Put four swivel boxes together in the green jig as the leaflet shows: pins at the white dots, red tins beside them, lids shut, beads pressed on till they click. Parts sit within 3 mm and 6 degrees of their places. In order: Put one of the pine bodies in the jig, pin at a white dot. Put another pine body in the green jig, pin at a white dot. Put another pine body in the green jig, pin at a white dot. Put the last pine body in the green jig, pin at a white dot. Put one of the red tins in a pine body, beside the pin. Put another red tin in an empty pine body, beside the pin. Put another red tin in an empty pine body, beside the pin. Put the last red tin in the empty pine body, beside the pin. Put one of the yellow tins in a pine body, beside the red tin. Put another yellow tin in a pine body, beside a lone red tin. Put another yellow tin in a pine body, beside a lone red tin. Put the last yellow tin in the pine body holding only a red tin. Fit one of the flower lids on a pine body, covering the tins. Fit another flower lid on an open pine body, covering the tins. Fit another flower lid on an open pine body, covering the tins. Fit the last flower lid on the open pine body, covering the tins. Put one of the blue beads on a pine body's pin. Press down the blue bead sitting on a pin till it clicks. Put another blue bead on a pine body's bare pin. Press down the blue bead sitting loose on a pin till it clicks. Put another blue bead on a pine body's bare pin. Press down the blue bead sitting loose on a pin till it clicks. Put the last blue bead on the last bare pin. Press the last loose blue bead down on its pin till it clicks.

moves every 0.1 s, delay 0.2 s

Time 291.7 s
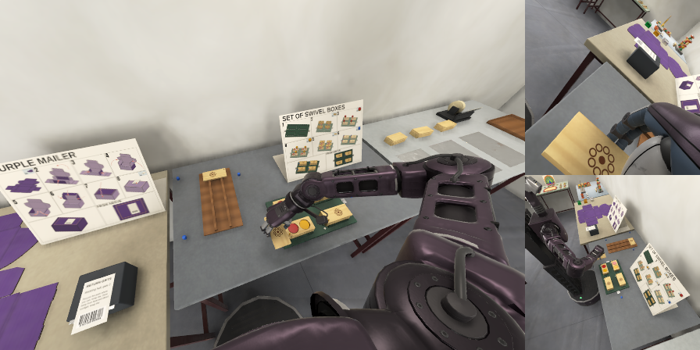C549 R513637309500600500405500469046t512511605i520569605m506569605r492536547l482535543e592566302

Rt501511499i500496500m500494499 B494483536
B493478544
Rt501516498i500493500m500492499 B492474551
Rt501524496i499489499m500489498 B491471558
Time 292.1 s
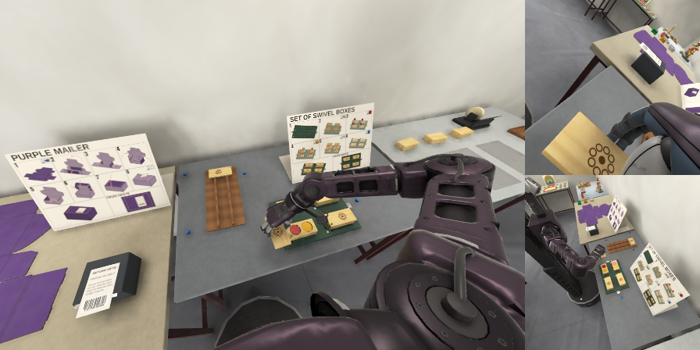C549 R513637309500600500405500469048t513510605i520570605m506570605r492536547l482535543e592566303

Rt502530493i499486498m499485496 B491468564
B490466569
Rt502528493 B490464572
Rt502526494i499488498m500487497 B489461577
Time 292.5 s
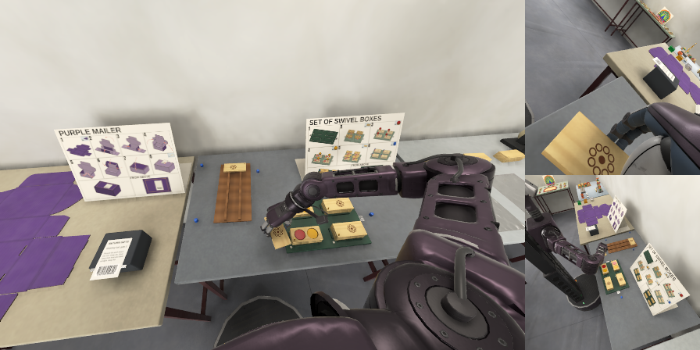C549 R513637309500600500405500469046t513511605i520570605m505570605r492536547l482535543e591566304

Rt502523496i499489499m500488498 B489461579
Rt501520496i499491499m500490498 B489460580
Rt501516498i499493500m500492499 B489460578
Rt500512499i500495500m500493499 B489460580
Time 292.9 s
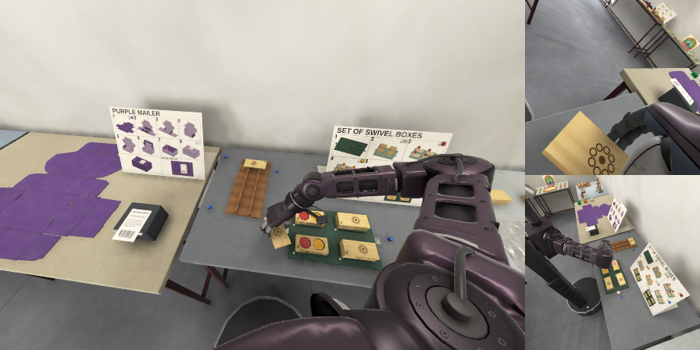C549 R513637309500600500405500469047t513511605i520570605m505570605r492536547l482535543e591566304

Rt500511499m500494499 B489462578
Rt501514498i500494500m500493499 B489463574
Rt501520496i499491499m500490498 B490465569
Rt502528494i499487499m499486497 B491468564
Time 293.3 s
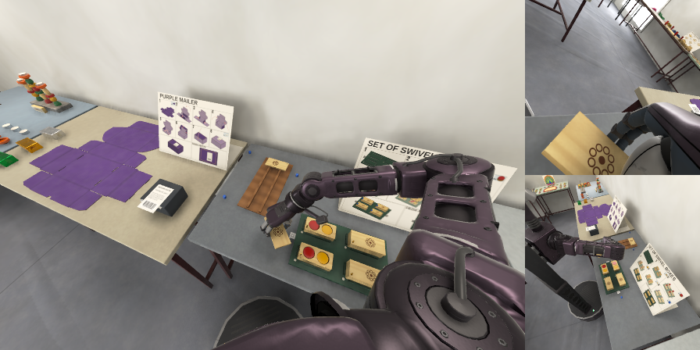C549 R513637309500600500405500469048t513510605i520570605m506570605r492536547l482535543e591566304

Rt502529493i499486498m499485496 B492471559
Rt502528494 B492475551
Rt501525495i499487499m500487497 B493479543
Rt501523496i499490499m500489498 B494482536
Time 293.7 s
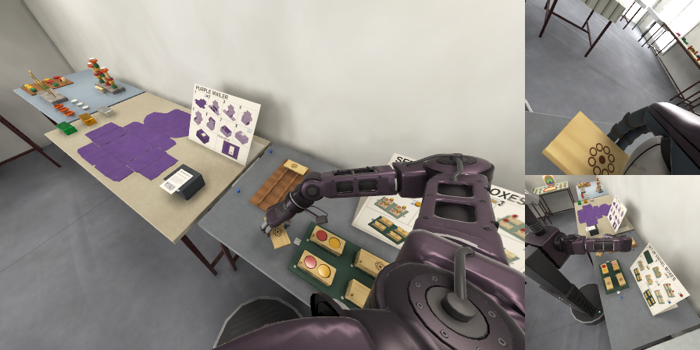C549 R513637309500600500405500469046t513511604i520570605m505570605r492536547l482535543e591566303

Rt501519497i499492499m500491498 B496486527
Rt501516498i500493500m500492499 B497491518
Rt501515498i500494500 B498496509
Rt500514498m500493499
